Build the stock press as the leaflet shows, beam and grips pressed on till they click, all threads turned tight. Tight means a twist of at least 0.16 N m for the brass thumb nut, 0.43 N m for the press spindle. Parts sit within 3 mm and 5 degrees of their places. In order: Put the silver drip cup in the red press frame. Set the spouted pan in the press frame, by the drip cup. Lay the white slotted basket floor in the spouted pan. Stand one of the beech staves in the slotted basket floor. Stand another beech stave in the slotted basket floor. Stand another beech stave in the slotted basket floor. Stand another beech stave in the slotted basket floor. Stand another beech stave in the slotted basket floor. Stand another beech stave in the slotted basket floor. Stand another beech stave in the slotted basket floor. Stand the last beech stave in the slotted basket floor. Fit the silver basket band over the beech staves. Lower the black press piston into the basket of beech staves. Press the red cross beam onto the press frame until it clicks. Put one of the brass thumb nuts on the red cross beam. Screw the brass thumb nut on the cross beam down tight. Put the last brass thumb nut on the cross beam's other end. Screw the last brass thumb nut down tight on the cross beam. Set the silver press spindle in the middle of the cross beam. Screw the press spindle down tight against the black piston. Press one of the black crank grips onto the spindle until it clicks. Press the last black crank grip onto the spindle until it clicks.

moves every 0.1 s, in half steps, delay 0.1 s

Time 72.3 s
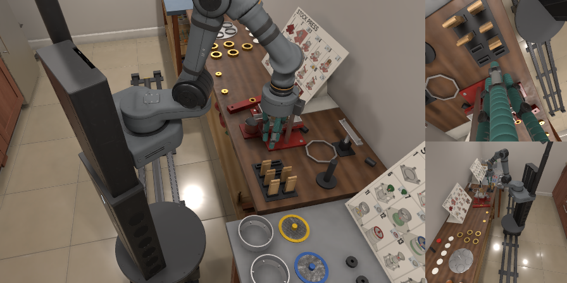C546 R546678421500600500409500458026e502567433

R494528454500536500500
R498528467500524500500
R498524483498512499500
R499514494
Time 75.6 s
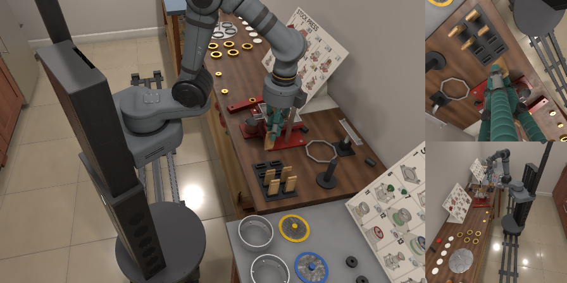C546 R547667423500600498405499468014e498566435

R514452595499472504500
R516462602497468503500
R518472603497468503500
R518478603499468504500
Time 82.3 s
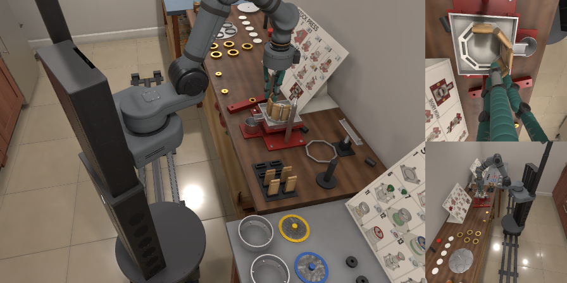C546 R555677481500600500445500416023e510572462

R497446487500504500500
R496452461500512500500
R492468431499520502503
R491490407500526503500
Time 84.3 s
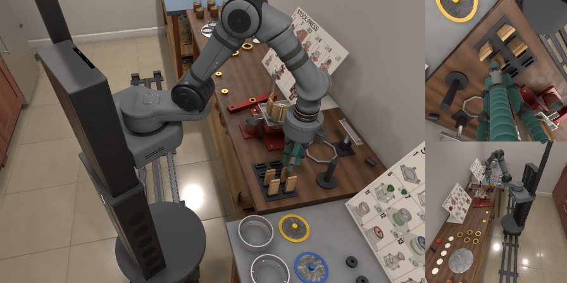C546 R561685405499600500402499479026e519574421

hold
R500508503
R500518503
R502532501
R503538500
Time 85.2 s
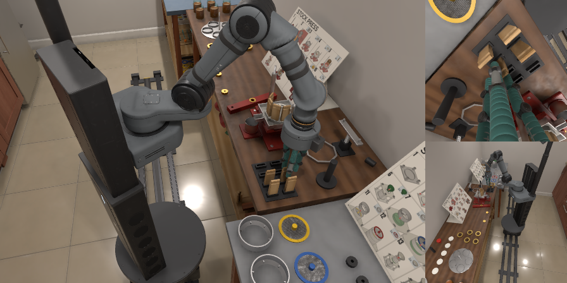C546 R561694406500600500402499480026e523577420

R500498500
R501498498500500500500
R500498500
hold
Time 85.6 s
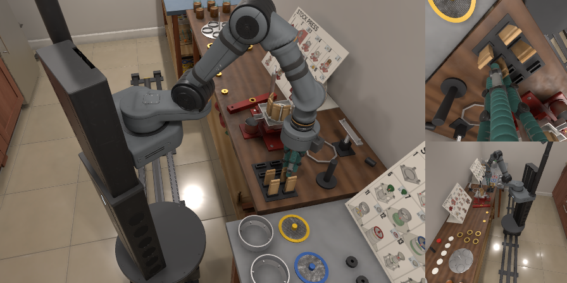C546 R561694405500600500402500480016e523577419

hold
hold
hold
R501498498
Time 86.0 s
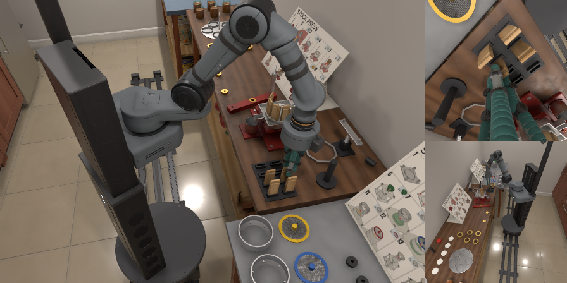C546 R561694406500600500402500480014e523577420

R500486500
R503472503
R510454516
R523444532500500503500
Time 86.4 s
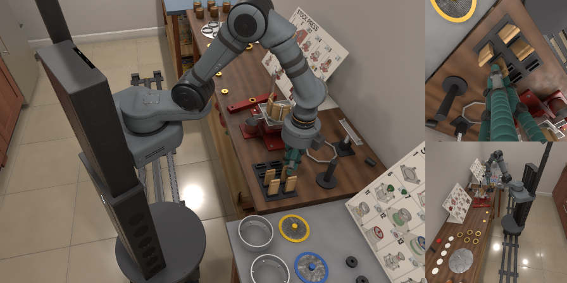C546 R561691406500600500402500480014e522576420

R541448557
R555458577499500504500
R561470590
R564478592500498503500
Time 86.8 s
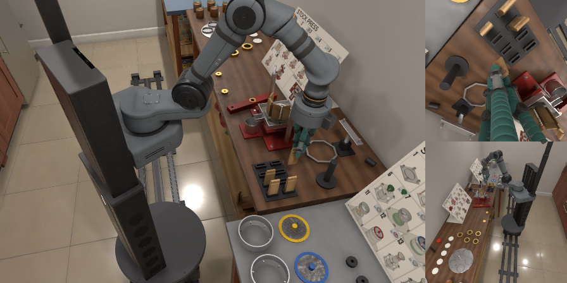C546 R569680417498600499402498480014e522575428

R564482592500498503500
R561486592500500503500
R554488597499500502500
R546486601499500502500
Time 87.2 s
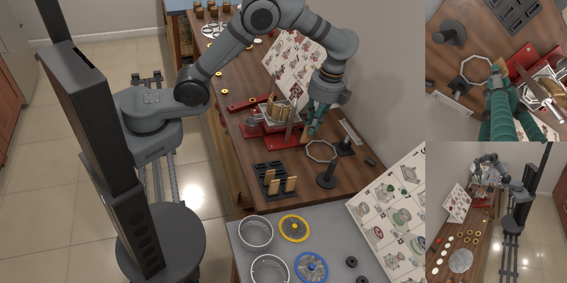C546 R582675436495600499402495480014e531581438

R531486604500500503500
R513486607
R482486602500498503500
R453486597
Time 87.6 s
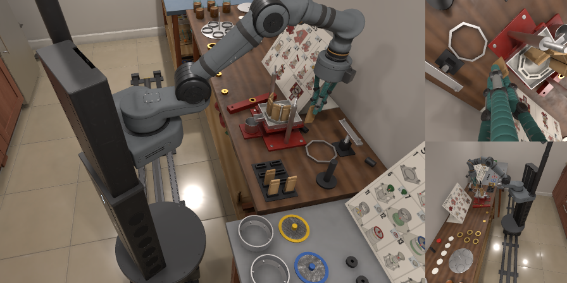C546 R589672459493600498402492480014e537588451

R431488583499500502500
R417494571500500503500
R418504562
R427512551500500503500
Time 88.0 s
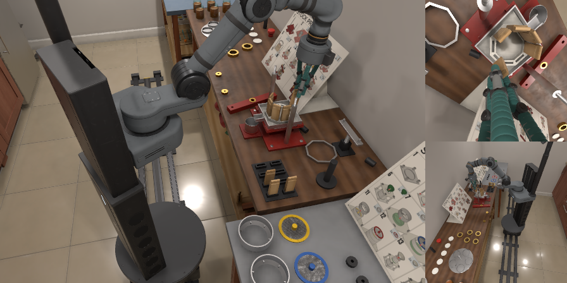C546 R576670477491600497403491479014e528582462

R452518533
R477520515500500503500
R495514503
hold
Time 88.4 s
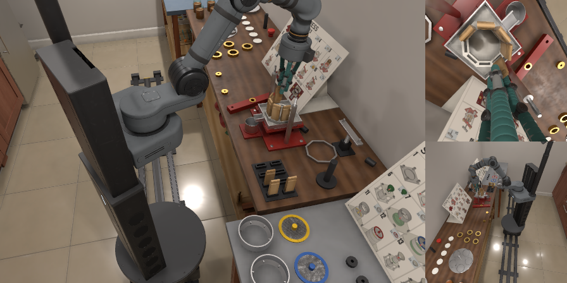C546 R565673485490599497403490479014e521579466

hold
R498500499
hold
hold
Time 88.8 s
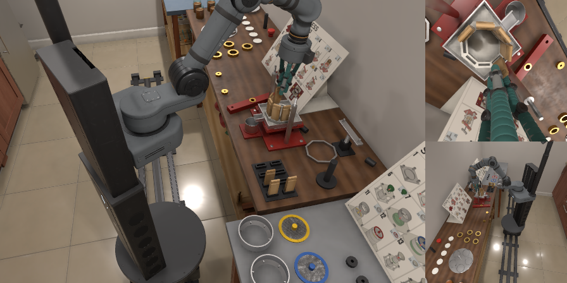C546 R564674485490599498403489479014e522579466

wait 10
R500502500
R501506498500502500500
R501508498
R500508500
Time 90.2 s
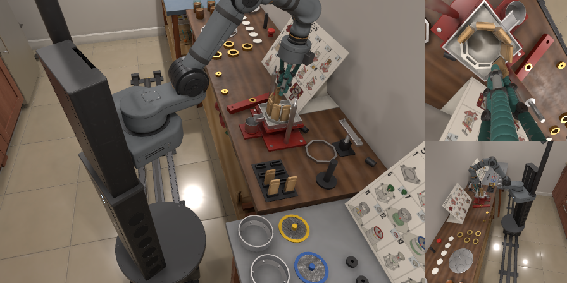C546 R565675485490599498403489480014e522579466

hold
R500502500
hold
R503502500
hold
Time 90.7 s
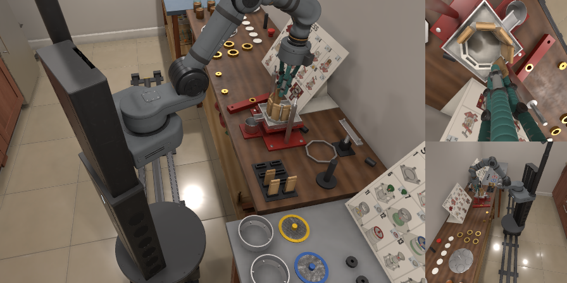C546 R565676485490599498403489480014e522579466

R502502501
R502502501500500497500
R499504502501500496500
hold
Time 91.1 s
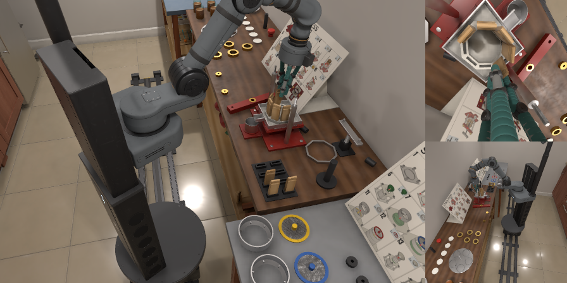C546 R565677485490600498403490480014e522580466

hold
hold
R500502500
hold
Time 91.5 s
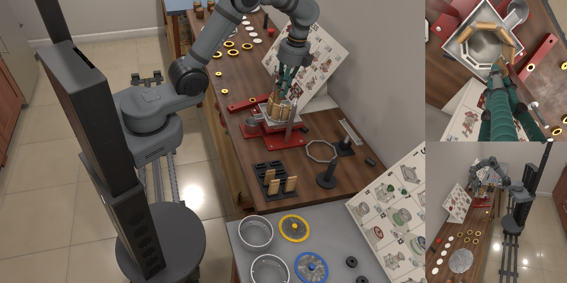C546 R565677485492600498402491480014e521579466

hold
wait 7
R496502499501500493500
R494504498502500488500
R491502498502500488500
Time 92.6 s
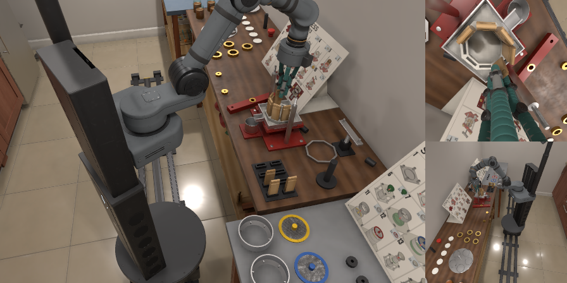C546 R565677485493600498402493480014e520578466

R491504498502500491500
R496506499
R497504500500500500510
R500504500500500500509
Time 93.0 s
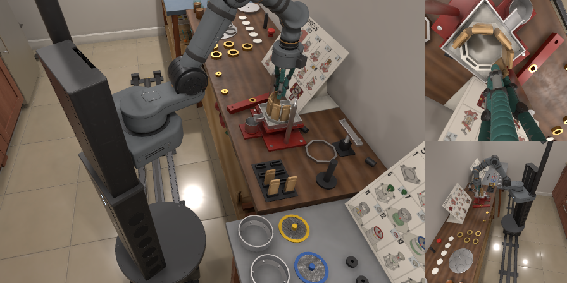C546 R563678484500600500402500480014e516575465

R500502500
hold
R500498500
R500488500
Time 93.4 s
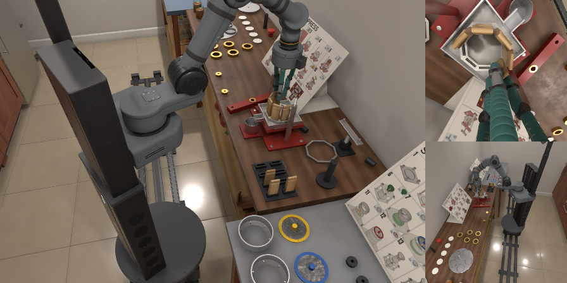C546 R563679485500600500402500480023e516575465

R500474500
R498458499e489490485
R498448490
R488454467
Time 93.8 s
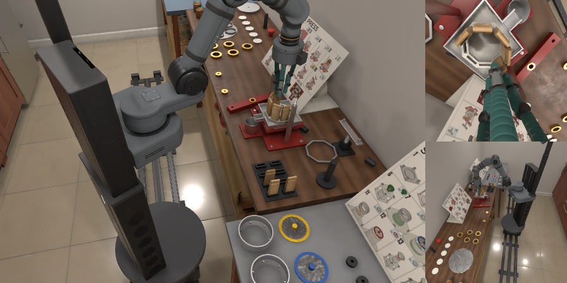C546 R563673485501600500402500480023e514574464

R478466442499500502503
R468484419
R466498404
R464510400
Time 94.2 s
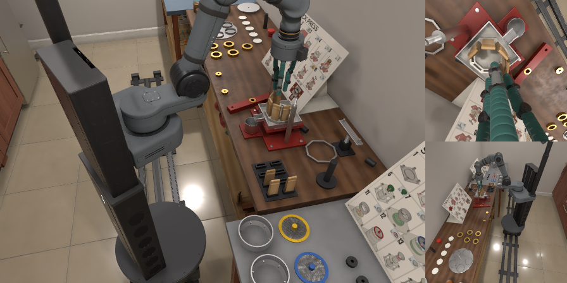C546 R559666473500600500402500480026e507570456

R463516401
R464520402
R467520402
R471520400
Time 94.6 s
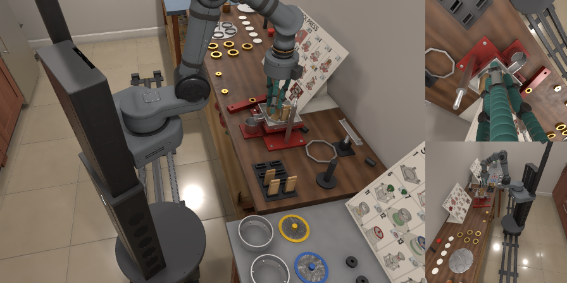C546 R551669452500600500402500480026e500567445

R474522400
R479522400
R486522398
R498520397
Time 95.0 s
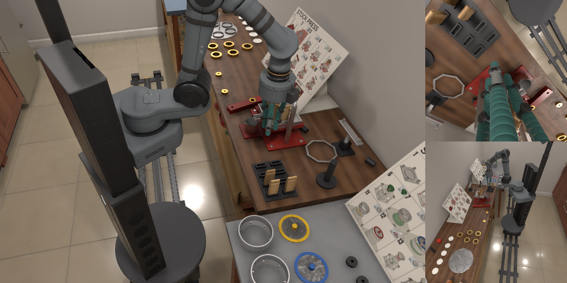C546 R545674430500600500402500480026e498566435

R508522397
R513530409
R515536426
R510532456
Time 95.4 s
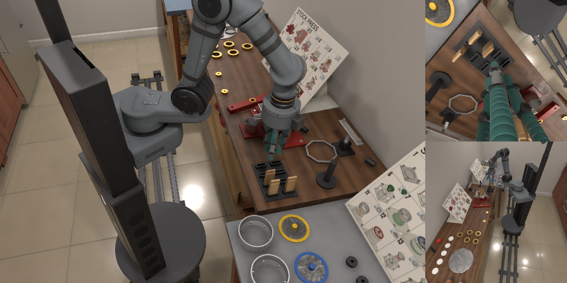C546 R546679409500600500402500480026e504567423

R504526483
R501514496
R500504500
R499500502500500500500
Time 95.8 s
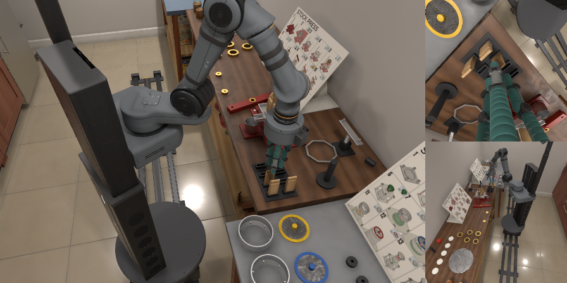C546 R548685403500600500402500480026e509569418

hold
hold
R502508501
R502518501
R502530501
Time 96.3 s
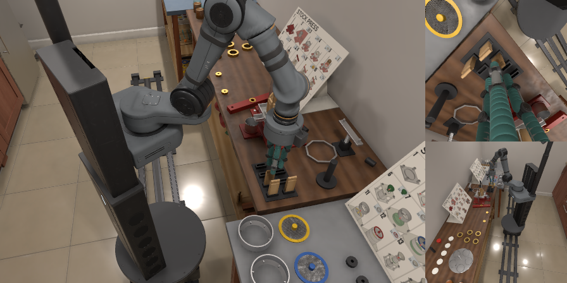C546 R548686403500600500402500480026e510570418

R500538500
R500534500
R500522500
R500510500
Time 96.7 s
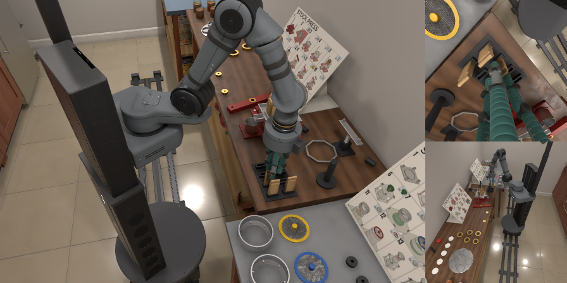C546 R548693403499600500402499480026e515572416

R500502500500500500474
hold
R502498501
hold
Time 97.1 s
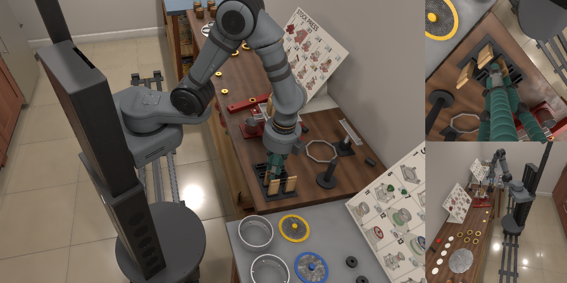C546 R548694403499600500402499480016e516573416

hold
hold
hold
hold
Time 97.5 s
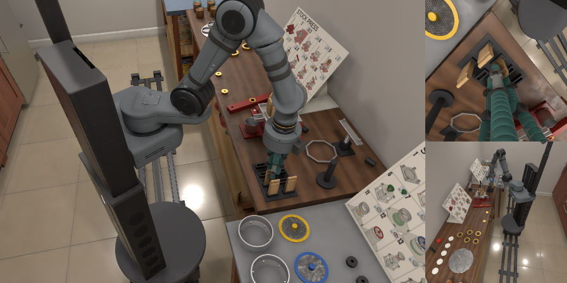C546 R548694403499600500402499480014e516573416

R500498500
R500486500
R502474501
R512466510500504500500
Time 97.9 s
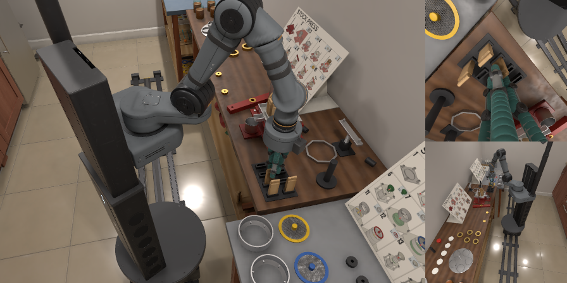C546 R548692403499600500402499480014e515572417

R529464524500510500500
R554466545502516501500
R572468560503520503500
R582472571502524504500
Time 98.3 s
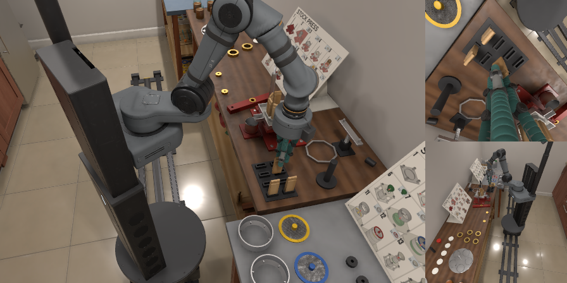C546 R556684410499600501401499489014e514571421

R585476573500526503500
R586480574502528501500
R584482575502526501500
R581480578502526501500
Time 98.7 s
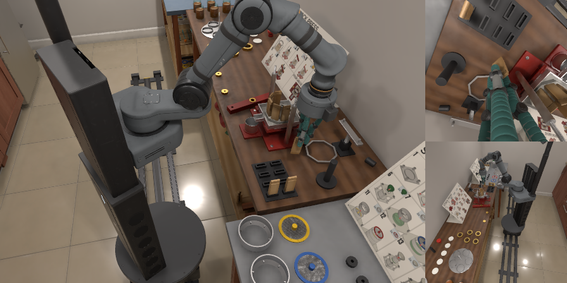C546 R574679426495600502400495508014e524576430

R575480585502528501500
R560478594502530501500
R542478600502530501500
R513478607500528503500
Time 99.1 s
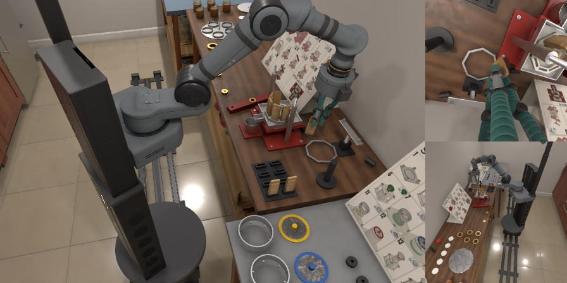C546 R588674445493600503405493529014e535585439

R484482607500526503500
R458484600499522502500
R440488594500520503500
R435498584500516503500
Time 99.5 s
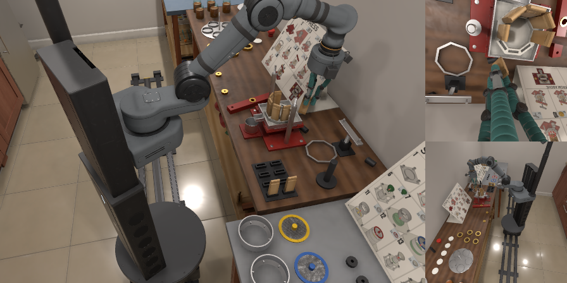C546 R583671467492600504412491546014e534585452

R443508572500514503500e465478533
R463518547500510503500
R482522522
R495516506
